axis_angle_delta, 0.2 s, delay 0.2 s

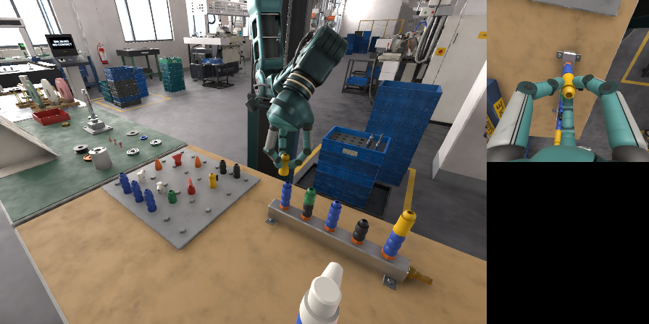R 380 197 173, 0 -1 -100, -85 53 -1, 16, tips 0 -15 152, 15 9 152, -14 8 151. Base. Camera 815 308 438, -76 -38 -52, -45 89 -1

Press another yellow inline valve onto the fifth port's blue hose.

position: 0.1 1.4 -0.3; rotation: 0.96 0.21 0.19 0.4; gripper: 0.1; thumb: 0.0 1.7 -0.9; index: -2.2 -1.3 -1.4; middle: 2.2 -1.2 -1.3
